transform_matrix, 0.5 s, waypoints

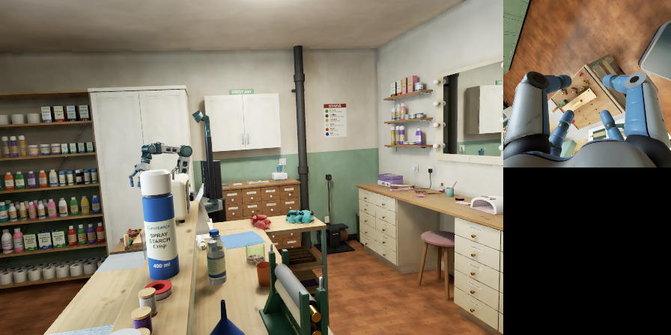R 501 163 288, 35 13 -93, -84 49 -24, 80, tips 0 -49 157, 50 0 158, 0 49 157, -49 0 158. Base. Camera 1128 2160 564, -62 -77 -10, -77 63 -6
matrix: -0.422 -0.837 0.347 0.501 -0.863 0.489 0.129 0.163 -0.278 -0.245 -0.929 0.288; gripper: 0.080; thumb: 0.000 -0.049 0.157; index: 0.050 0.000 0.158; middle: 0.000 0.049 0.157; ring: -0.049 0.000 0.158
base: 0.000 0.000 0.000

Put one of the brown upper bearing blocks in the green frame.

matrix: -0.422 -0.837 0.348 0.501 -0.863 0.489 0.130 0.162 -0.279 -0.245 -0.929 0.288; thumb: 0.000 -0.049 0.158; index: 0.049 0.000 0.158; middle: 0.000 0.050 0.158
base: 0.087 0.004 0.103
